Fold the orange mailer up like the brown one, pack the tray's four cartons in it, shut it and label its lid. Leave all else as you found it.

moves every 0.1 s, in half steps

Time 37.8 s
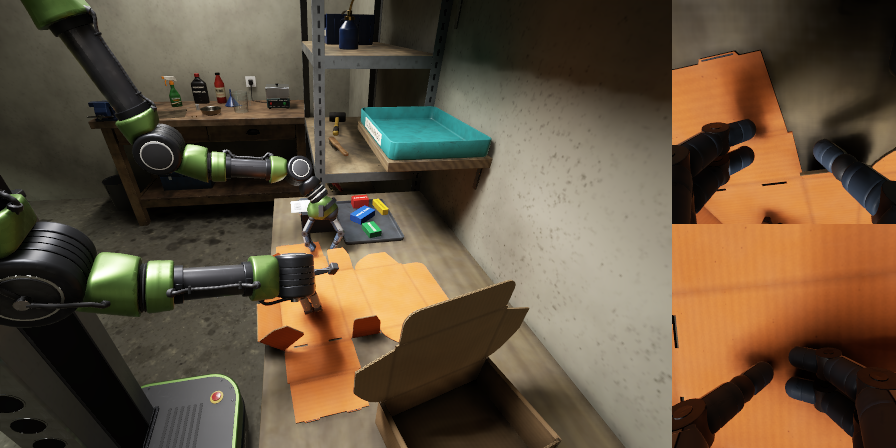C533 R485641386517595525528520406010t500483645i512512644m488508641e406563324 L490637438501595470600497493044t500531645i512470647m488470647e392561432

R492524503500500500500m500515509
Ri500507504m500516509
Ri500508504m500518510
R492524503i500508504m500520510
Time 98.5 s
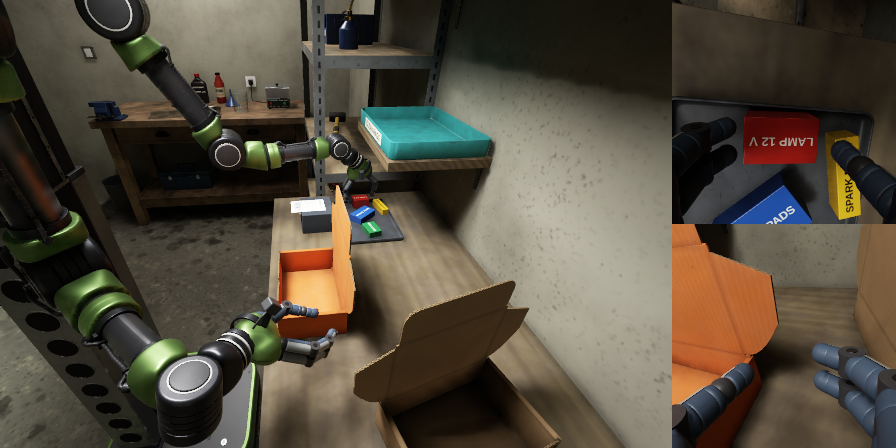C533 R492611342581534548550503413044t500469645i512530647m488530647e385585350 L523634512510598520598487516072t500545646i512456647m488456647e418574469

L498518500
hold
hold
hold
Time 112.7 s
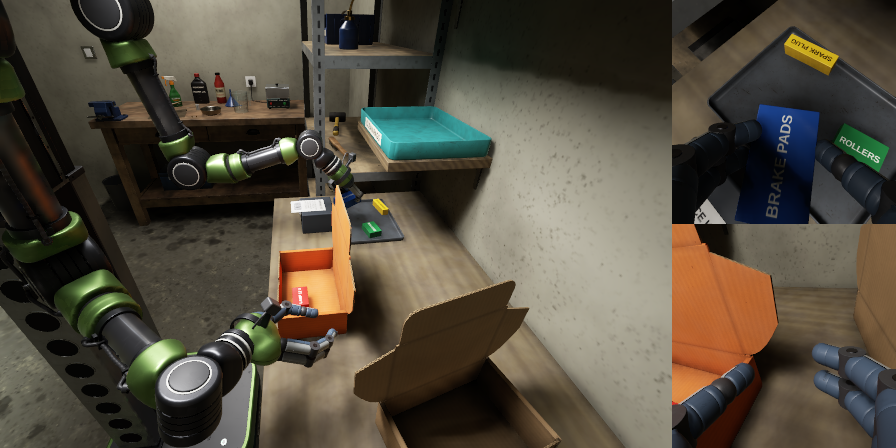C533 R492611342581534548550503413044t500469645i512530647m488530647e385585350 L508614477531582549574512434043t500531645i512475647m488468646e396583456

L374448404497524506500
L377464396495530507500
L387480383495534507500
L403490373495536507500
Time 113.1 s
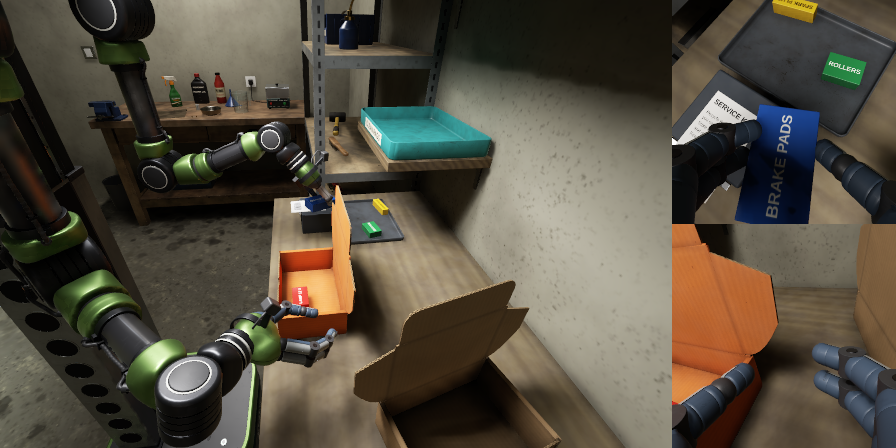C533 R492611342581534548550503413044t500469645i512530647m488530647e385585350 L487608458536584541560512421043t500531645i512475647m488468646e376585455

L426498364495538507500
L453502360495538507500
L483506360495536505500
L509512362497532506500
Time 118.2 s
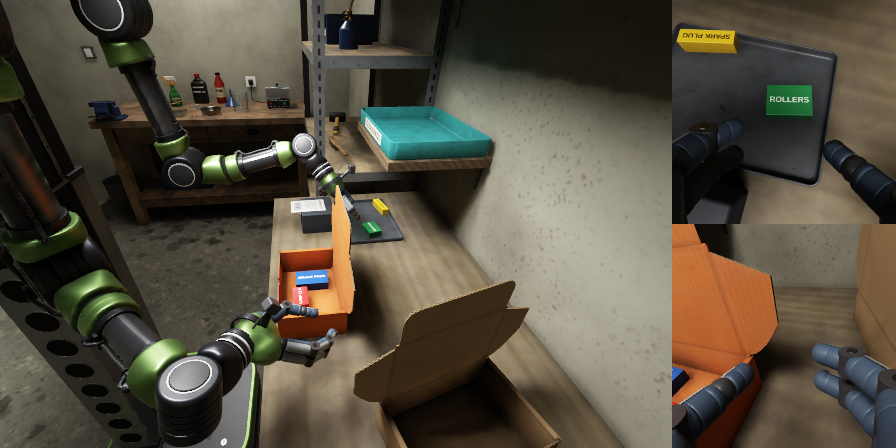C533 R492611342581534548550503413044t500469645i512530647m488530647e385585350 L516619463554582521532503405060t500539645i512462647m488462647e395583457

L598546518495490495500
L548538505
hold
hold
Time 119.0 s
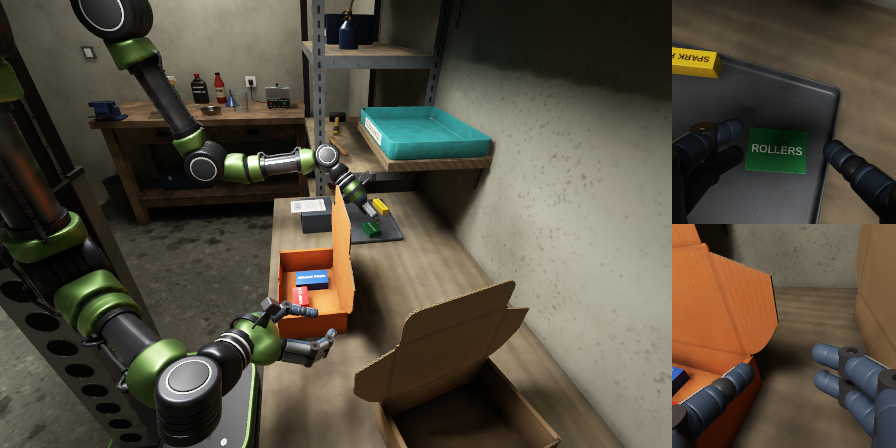C533 R492611342581534548550503413044t500469645i512530647m488530647e385585350 L529626466555581521536500407060t500539645i512462647m488462647e407580459

L498506502t500507500i500493500m500493500
L495518505
L495530507
L495538505
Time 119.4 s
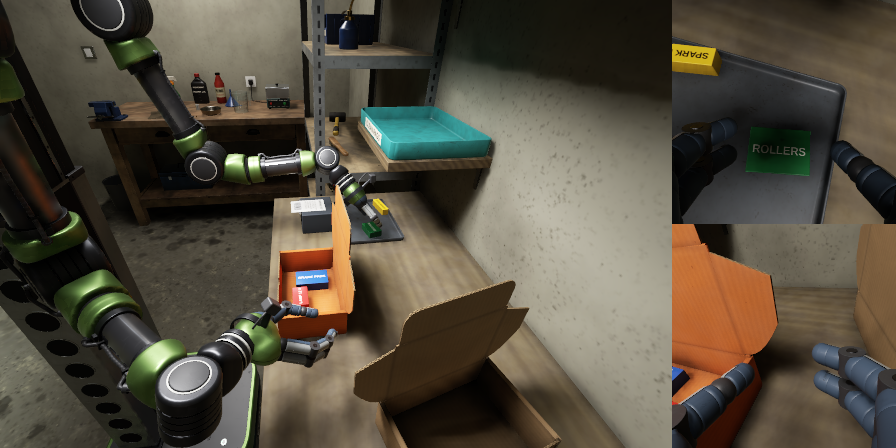C533 R492611342581534548550503413044t500469645i512530647m488530647e385585350 L529629466555581521536500407072t500545645i512456647m488456647e407580459

L497544504
L498550502
L498542500
L498524500
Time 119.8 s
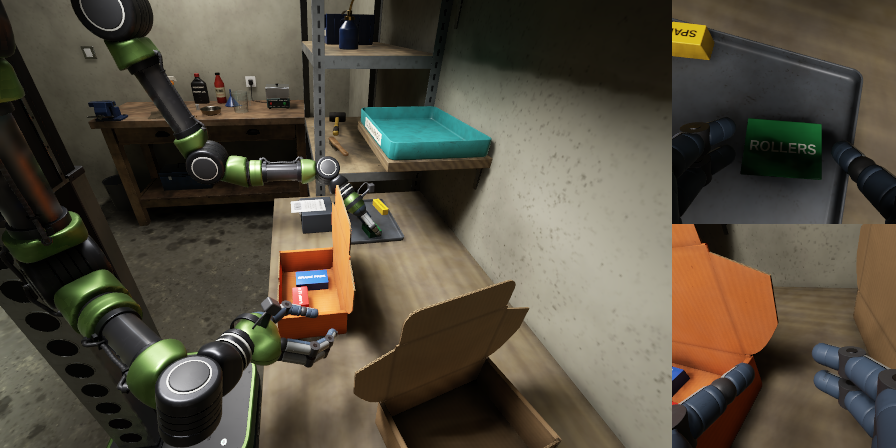C533 R492611342581534548550503413044t500469645i512530647m488530647e385585350 L529637467555581521536500407073t500546645i512455647m488455647e407580459

hold
hold
hold
Lt500494500i500505500m500505500
hold
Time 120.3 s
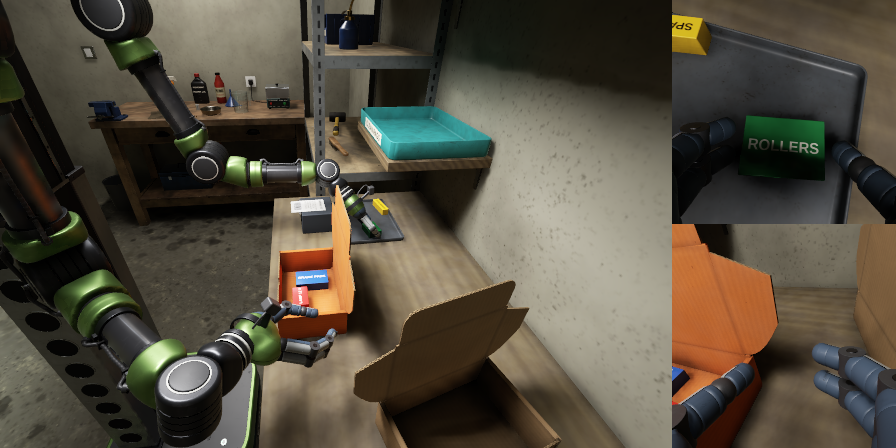C533 R492611342581534548550503413044t500469645i512530647m488530647e385585350 L529638467555581521536500407072t500545645i512456647m488456647e407580459

Li500505500m500505500
Lt500495500i500505500m500505500
Lt500495500i500505500m500505500
Lt500495500i500505500m500505500
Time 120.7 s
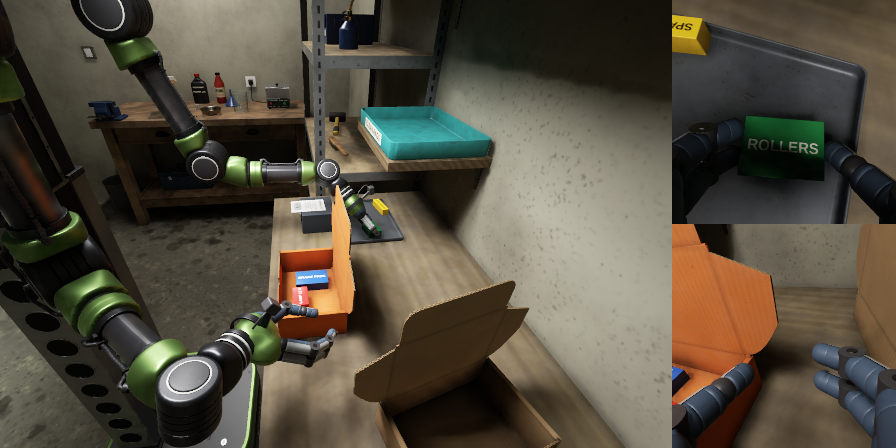C533 R492611342581534548550503413044t500469645i512530647m488530647e385585350 L529638467555581521536500407059t500538645i512462647m488462647e407580459

Lt500501500i500505500m500500499
Lt500497500i500502500m500502500
Lt500493499i500504499m500505499
Lt500490499i500504499m500506500
Li500505499
Li500506499m500507499
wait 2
L498488500
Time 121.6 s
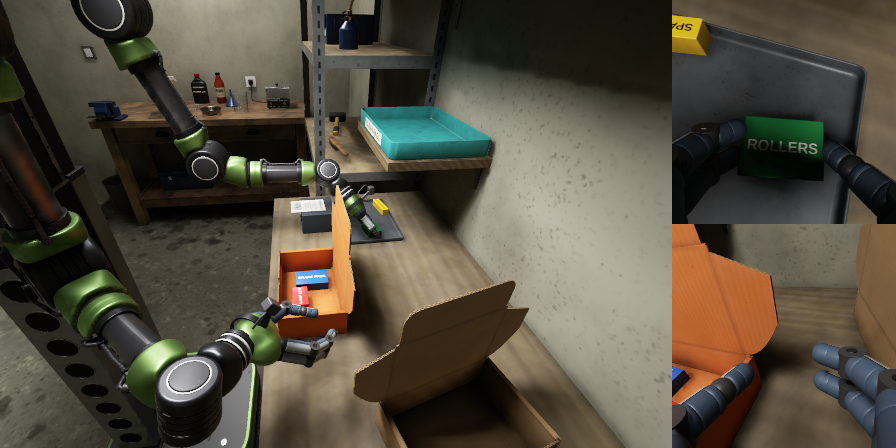C533 R492611342581534548550503413044t500469645i512530647m488530647e385585350 L529638467555581521536500407057t500537645i512464646m488462646e407580459

L498468500
L490444499
L474424496i500502500m500509499
L439418487498504500500
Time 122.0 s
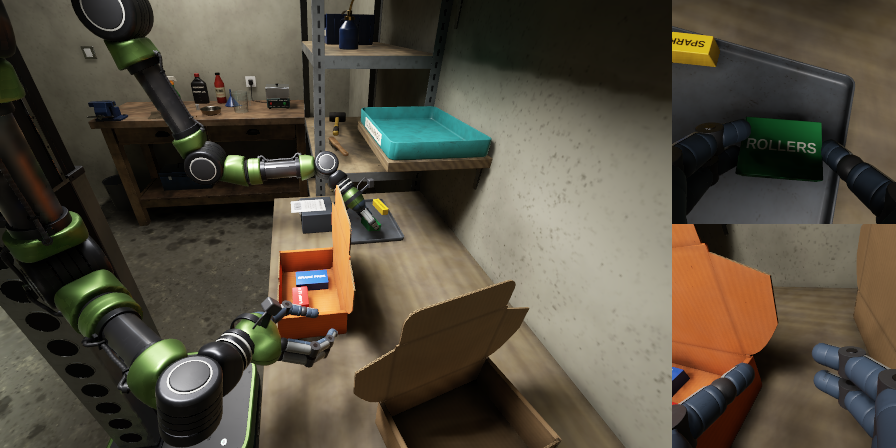C533 R492611342581534548550503413044t500469645i512530647m488530647e385585350 L527630466555581521536500407054t500536645i512467646m488462646e405581459

L397420473496506501500
L362430459494508501500
L348436448494510503500
L351446437495512503500
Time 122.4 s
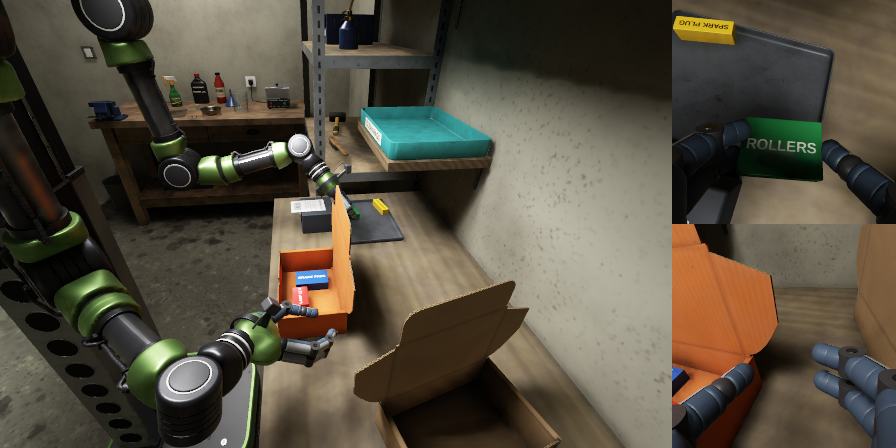C533 R492611342581534548550503413044t500469645i512530647m488530647e385585350 L506617460555582516532497405054t500536645i512467646m488462646e385585456

L361454426495514505500
L376468416495514505500
L396480409495514507500
L426492405497512506500
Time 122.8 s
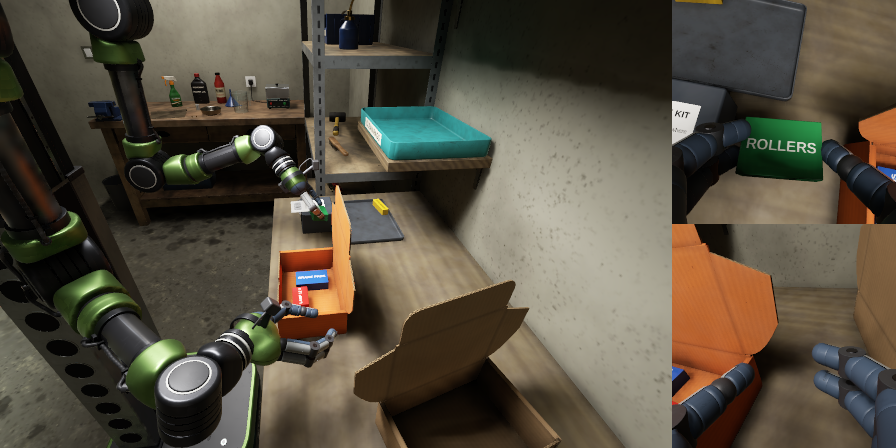C533 R492611342581534548550503413044t500469645i512530647m488530647e385585350 L484611446553584510524496403054t500536645i512467646m488462646e366585454

L461500404499512506500
L494508396499510506500
L516514383499510506500
L527518364499508506500
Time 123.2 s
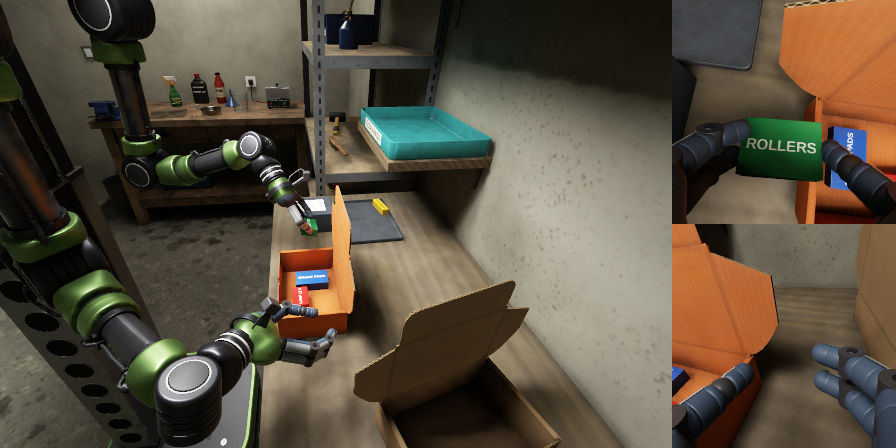C533 R492610342581534548550503413044t500469645i512530647m488530647e385585350 L480612427551586506518497402054t500536645i512467646m488462646e367585456

L527518346499506504500
L531516333501504504500
L541516324503504505500
L542516344503504505500
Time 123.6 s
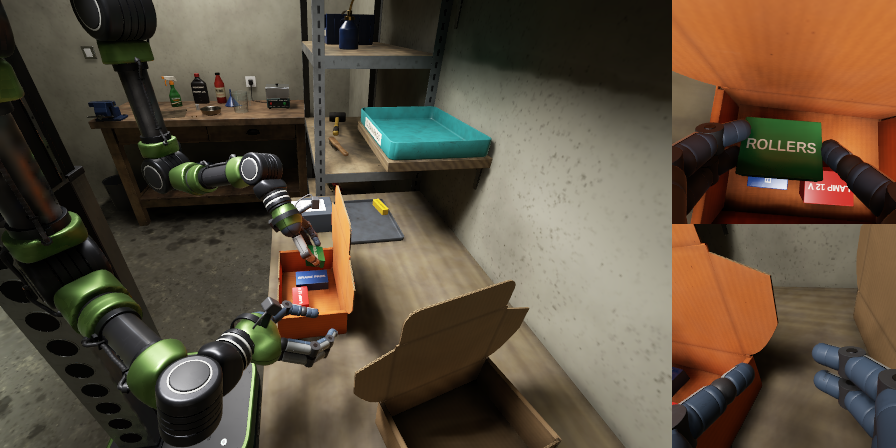C533 R492611342581534548550503413044t500469645i512530647m488530647e385585350 L487615398548587506515499401054t500536645i512467646m488462646e383585452

L532520389i500500501
L518528442500502502500
L507538479
L501548496
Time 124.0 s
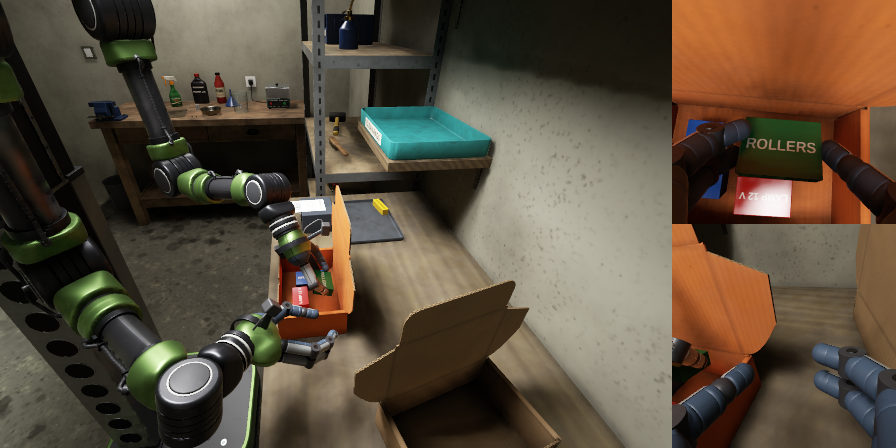C533 R492611342581534548550503413044t500469645i512530647m488530647e385585350 L492621383547588507514500401054t500536645i512467647m488461646e392584445

L498560502
L497572504
L498580502
L498570502
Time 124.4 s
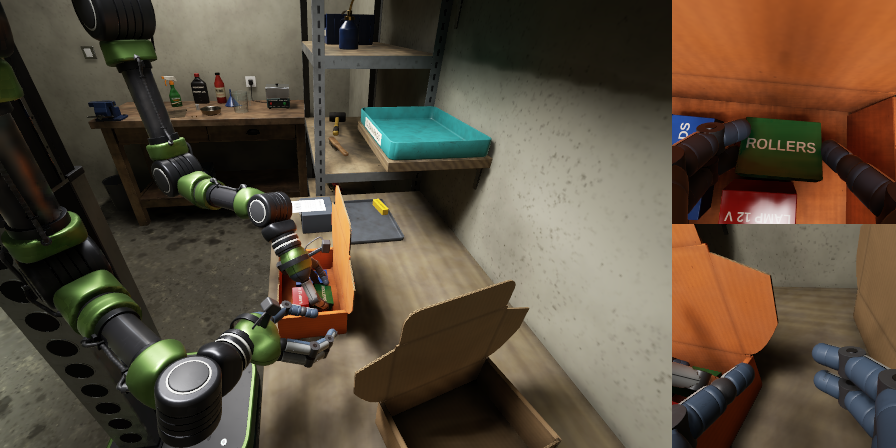C533 R492611342581534548550503413044t500469645i512530647m488530647e385585350 L491633383546588507514500401054t500536645i512467647m488461646e391584445

L498540502
L498514502
hold
hold
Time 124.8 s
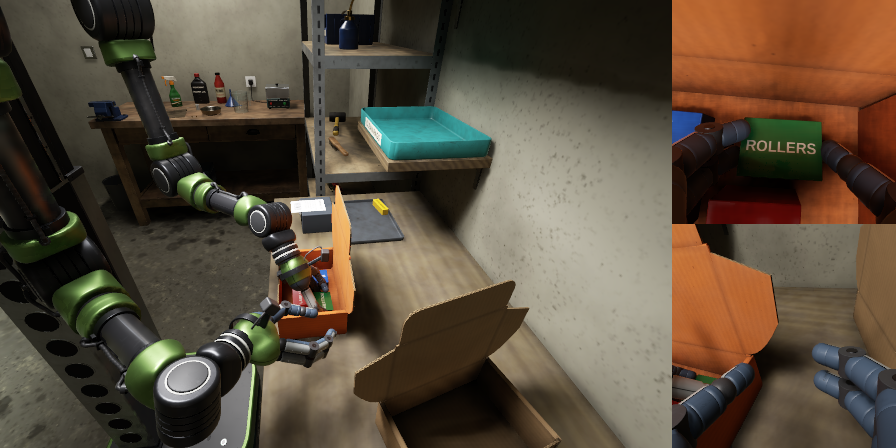C533 R492610342581534548550503413044t500469645i512530647m488530647e385585350 L491637383547588507514501401055t500536645i512467646m488462646e391584445

hold
L499504504t500497499i500501500m500505499
L499500504t500501500i500501500m500501500
Lt500501500i500498500m500498500
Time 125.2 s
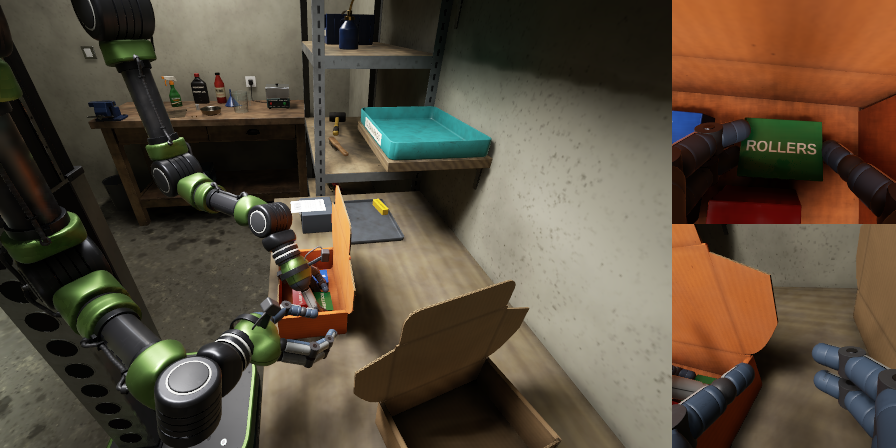C533 R492611342581534548550503413044t500469645i512530647m488530647e385585350 L491637383547588507514501401056t500537645i512467645m488461646e391584445

L500496502t500502500i500496500m500497500
L498486502t500503500i500495501m500496500
L498466502t500508500i500491501m500493500
L496436501t500507500m500496500
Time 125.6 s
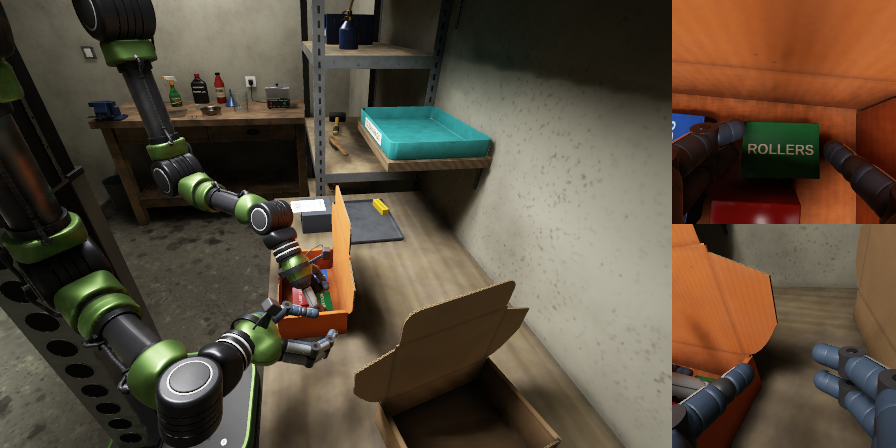C533 R492611342581534548550503413044t500469645i512530647m488530647e385585350 L492635383547588507514500401064t500541645i512462646m488457647e391584445

L497414504m500499500
L498416514
L496432532500500498500
L485448567503500494500i500499500
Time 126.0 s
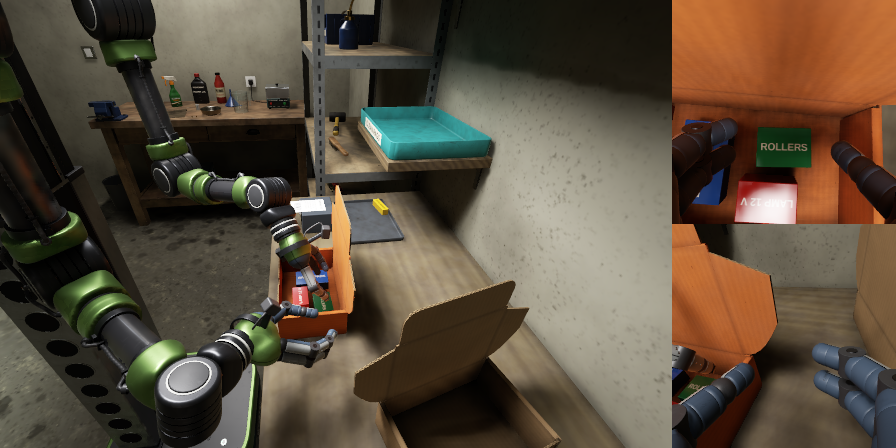C533 R492611342581534548550503413044t500469645i512530647m488530647e385585350 L491621385547588506514500401072t500545645i512457646m488456647e391584446

L472456601503500492500
L459460634503500490500
L453460651503498490500
L452464655503498490500
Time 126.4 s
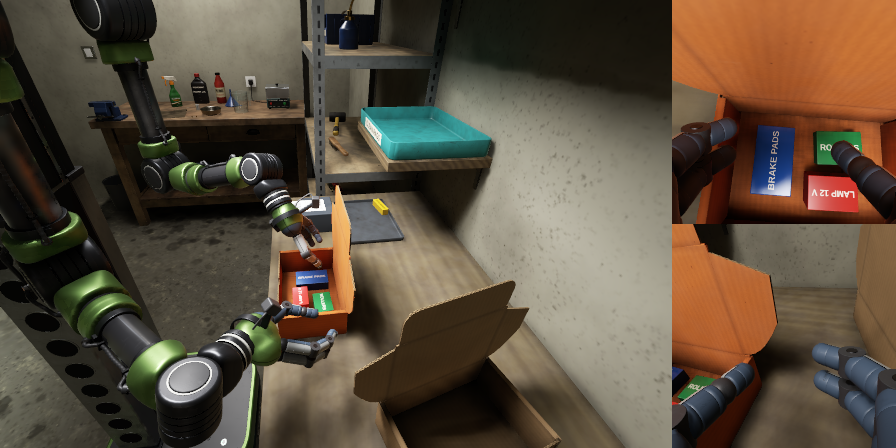C533 R492611342581534548550503413044t500469645i512530647m488530647e385585350 L486614406552585507513501401072t500545645i512456646m488456647e378585454

L457468649503496490500
L475478634503494490500
L496484619503494490500
L522492614503494492500
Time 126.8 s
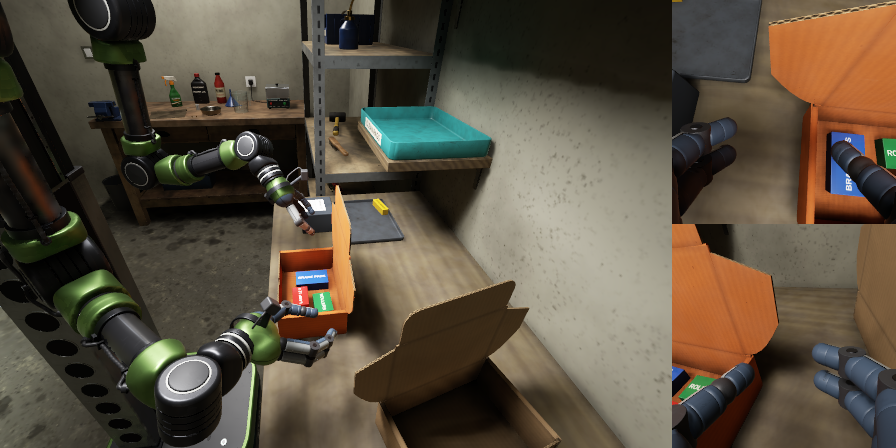C533 R492610342581534548550503413044t500469645i512530647m488530647e385585350 L481609431556582510516501401072t500545645i512456646m488456647e364584457

L542500617501494492500
L562508622501492492500
L575516626501492494500
L585524627503492494500
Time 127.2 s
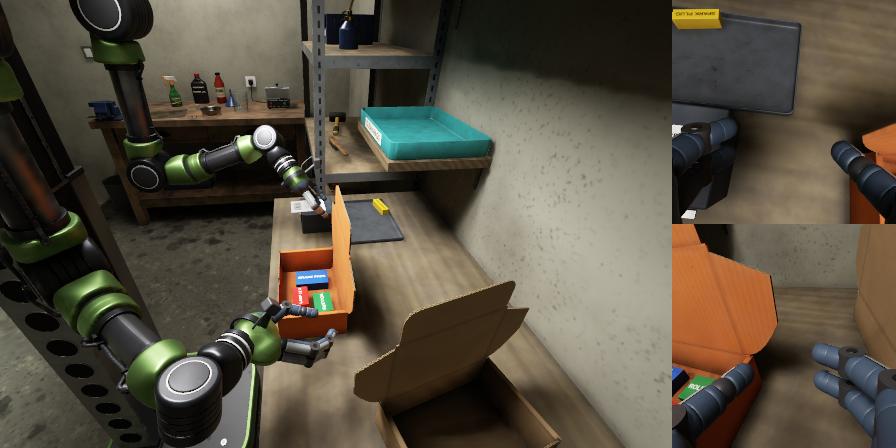C533 R492611342581534548550503413044t500469645i512530647m488530647e385585350 L491610453560579512520500402072t500545645i512456646m488456647e371585454

L590530626503492494500
L596534622503490494500
L598536621501490496500
L603534617501490496500
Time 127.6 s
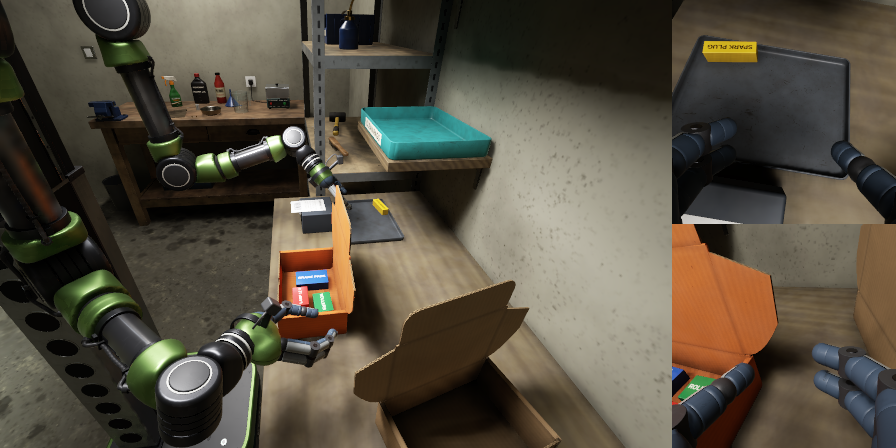C533 R492611342581534548550503413044t500469645i512530647m488530647e385585350 L508616475561578516525500403072t500545645i512456646m488456647e388585458

L609532614500490498500
L623524614500488498500
L633518615502488498500
L612524592502490498500
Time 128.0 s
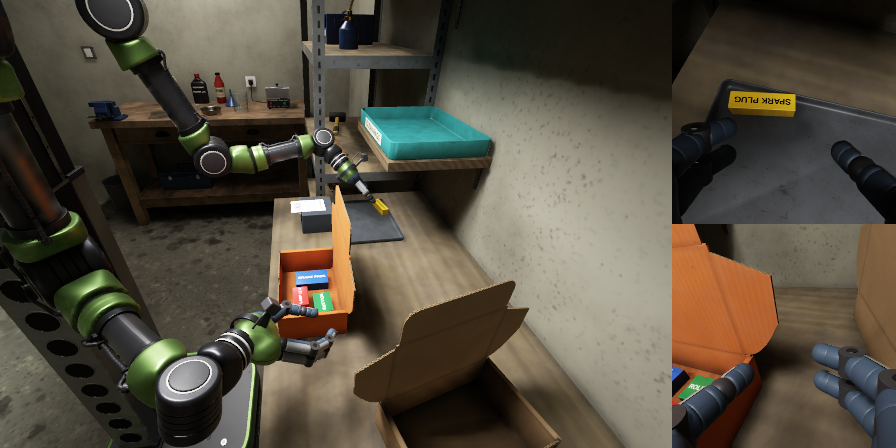C533 R492611342581534548550503413044t500469645i512530647m488530647e385585350 L530622496561577520531500405072t500545645i512456646m488456647e411578469

L578532561
L536528529
L513512510500498498500
hold
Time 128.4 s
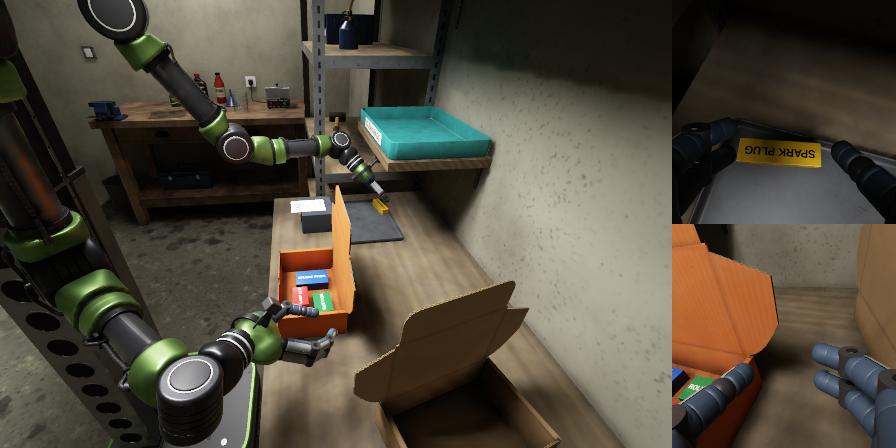C533 R492611343581534548550503413044t500469645i512530647m488530647e385585350 L540626505561577521533500406072t500545645i512456646m488456647e422571475

hold
hold
hold
hold
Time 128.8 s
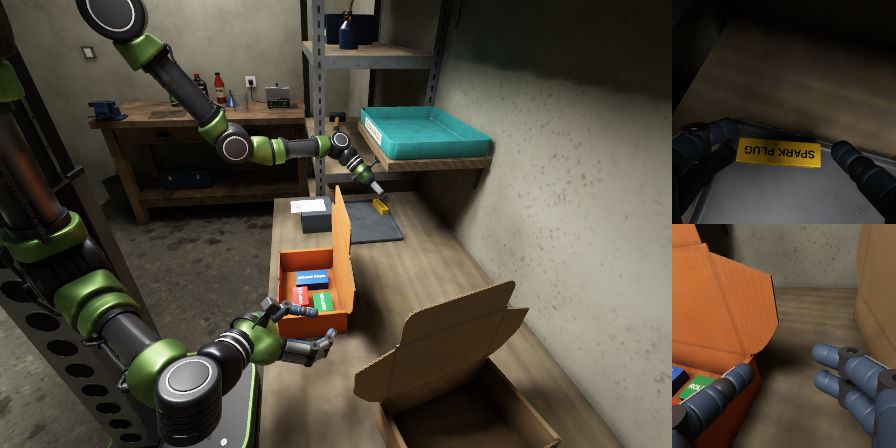C533 R492611342581534548550503413044t500469645i512530647m488530647e385585350 L540626505561576522534500406072t500545645i512456646m488456647e422571475

hold
L498498498
hold
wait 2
L500522500499500504500t500504500i500496500m500496500
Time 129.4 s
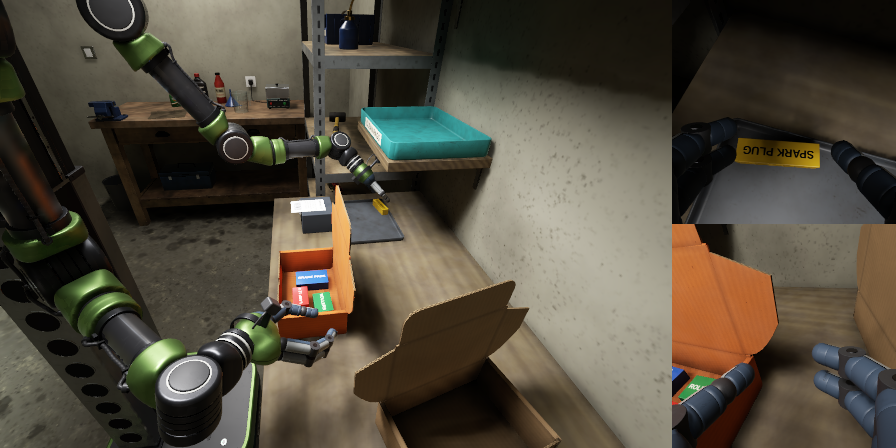C533 R492611342581534548550503413044t500469645i512530647m488530647e385585350 L540627505561576522534500406072t500545645i512456646m488456647e422571474

L502546500497500508500t500512500i500487500m500488500
L502562500497500510500
L502562500497498510500
L500542500497498508500
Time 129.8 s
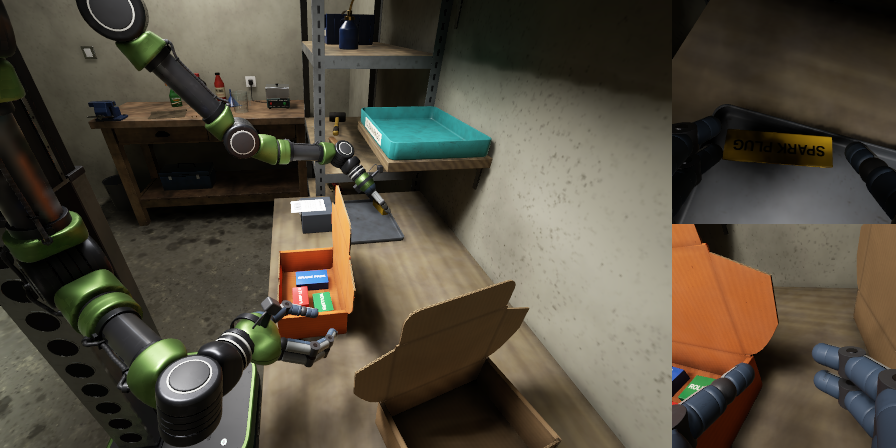C533 R492611343581534548550503413044t500469645i512530647m488530647e385585350 L541638505556580521534500406095t500557645i512444647m488445647e427568476

L498520500
hold
hold
Lm500499500
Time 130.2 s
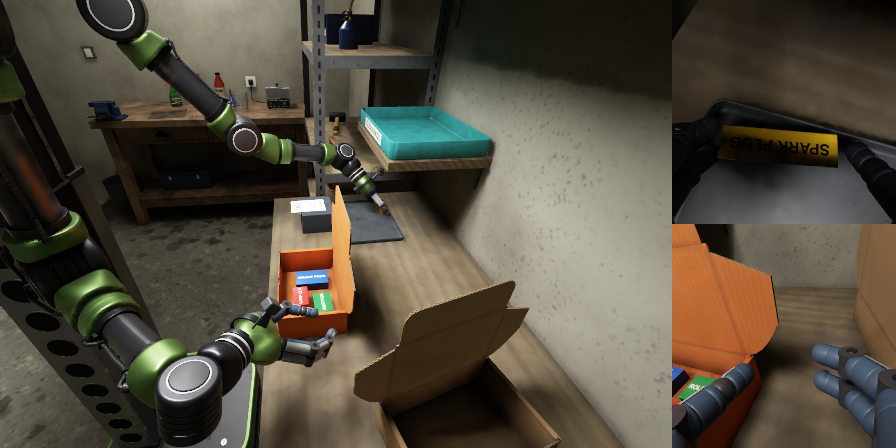C533 R492610342581534548550503413044t500469645i512530647m488530647e385585350 L541639505555581520535500406096t500557645i512444647m488444647e429566477

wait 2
Lt500494500i500505500m500505500
hold
Lt500494500i500505500m500505500
Lt500494500i500505500m500505500
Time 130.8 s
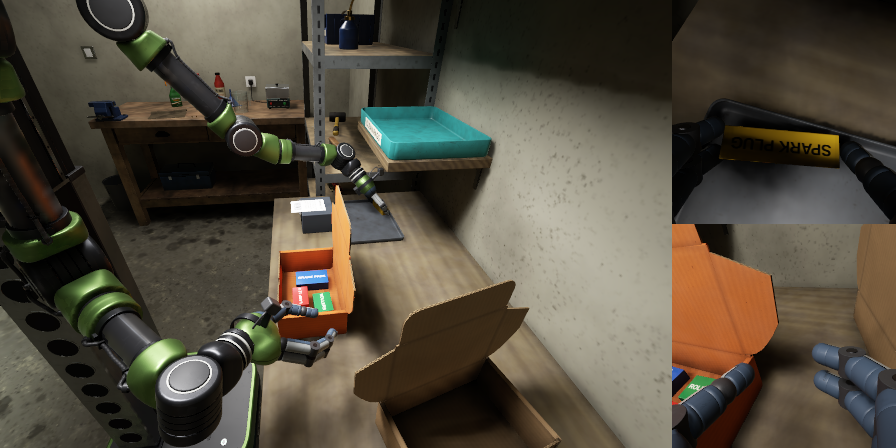C533 R492611343581534548550503413044t500469645i512530647m488530647e385585350 L541639505555581520535500406087t500552645i512448646m488447646e429566477

Lt500494500i500505500m500506500
Lt500494500i500505500
Lt500499500i500501500m500501500
Lt500496500i500504500m500504500
Lt500492500i500506500m500506500
Lt500491500i500507501m500507501
Lt500490500i500508501m500508501
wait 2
